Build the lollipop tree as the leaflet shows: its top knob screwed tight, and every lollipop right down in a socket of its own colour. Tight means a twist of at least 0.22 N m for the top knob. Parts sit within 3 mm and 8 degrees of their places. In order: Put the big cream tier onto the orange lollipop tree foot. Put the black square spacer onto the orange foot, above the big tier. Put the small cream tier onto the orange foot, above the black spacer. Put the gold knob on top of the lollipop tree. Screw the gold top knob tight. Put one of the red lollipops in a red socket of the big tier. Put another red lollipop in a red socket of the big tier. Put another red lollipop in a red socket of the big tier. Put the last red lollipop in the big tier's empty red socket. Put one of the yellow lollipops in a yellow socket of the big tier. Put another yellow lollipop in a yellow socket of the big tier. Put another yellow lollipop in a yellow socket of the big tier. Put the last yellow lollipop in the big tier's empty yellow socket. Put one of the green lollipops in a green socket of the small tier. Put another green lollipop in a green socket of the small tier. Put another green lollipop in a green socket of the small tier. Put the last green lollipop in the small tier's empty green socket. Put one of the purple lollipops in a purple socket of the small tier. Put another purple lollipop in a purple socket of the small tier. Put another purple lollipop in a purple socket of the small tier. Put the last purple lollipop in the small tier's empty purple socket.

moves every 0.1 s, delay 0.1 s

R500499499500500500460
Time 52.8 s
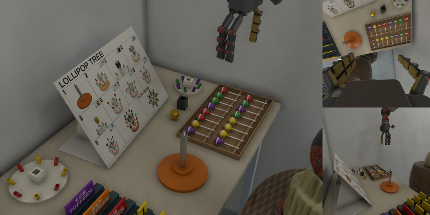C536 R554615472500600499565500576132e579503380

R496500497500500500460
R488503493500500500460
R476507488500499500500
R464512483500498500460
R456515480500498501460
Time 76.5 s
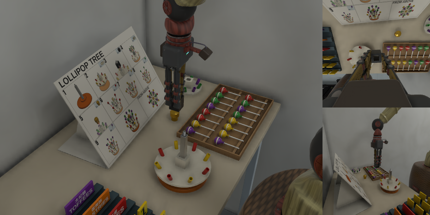C536 R512649463500600501548499588031e559513397

R499487450499502500500
R500492462498502500500
R501496475
R501498489
hold
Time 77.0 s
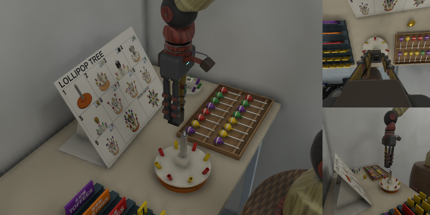C536 R511644441500600501551499586031e566507382

hold
hold
R502498499
hold
R502499500
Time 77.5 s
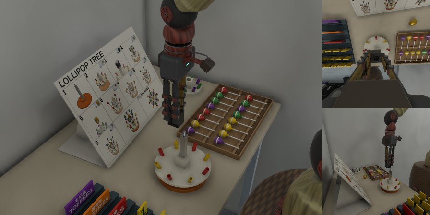C536 R511644440500600500551500586031e566507382

R503499500
hold
hold
R501498500
hold
hold
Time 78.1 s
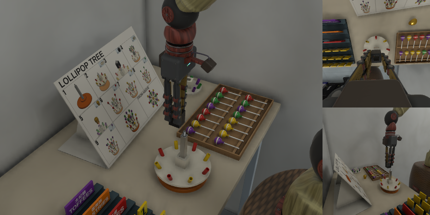C536 R511644440500600500551500586031e567507382

hold
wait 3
R507500496
R512501493501501500500
R514506492
R513510492
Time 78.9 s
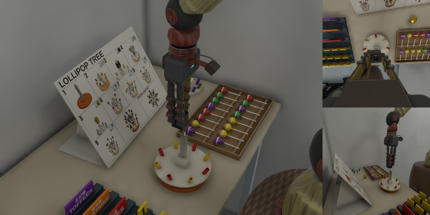C536 R514645439500600501552499585031e568507380

R508512496
R503512499
R501511500
R501510500
R502511499
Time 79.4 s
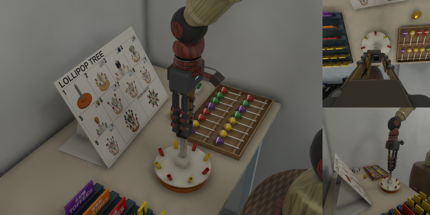C536 R516651437501600501552499585031e567508382

R502515499
R501524500
R501532500
R501532500
R501525500
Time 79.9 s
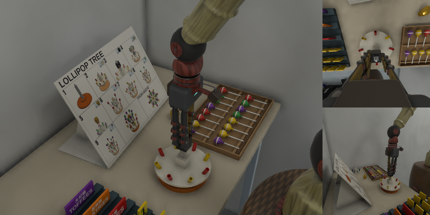C536 R517664437501600500552499585031e561512388

R502515499
R502508499
R501503499
hold
hold
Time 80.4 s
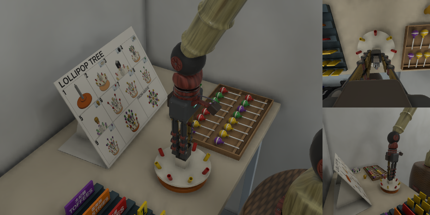C536 R517671437500600501552499586031e557516392

hold
hold
hold
R501499501
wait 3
R501499500501500500515
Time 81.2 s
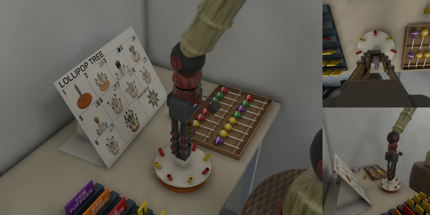C536 R517671437501600500552499585031e557516393

R501499500500500500513
hold
hold
R501499500
hold
